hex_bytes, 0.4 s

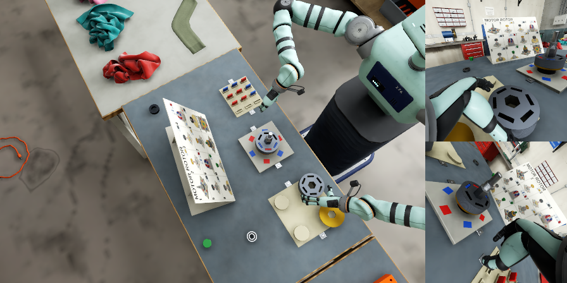R 184 1181 582, -8 99 9, -75 0 -66, 22, tips 13 16 104, 13 63 106, 5 37 62. L 369 1231 224, -22 77 60, 94 0 34, 81, tips 13 19 99, 18 -98 99, 3 -98 100. Base. Camera 1279, -4 94 34, 100 4 0

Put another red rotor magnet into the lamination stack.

388A06A2C8488079CFB99800800800800800800800800800800800800800800800000800800800800800800800800800800800800
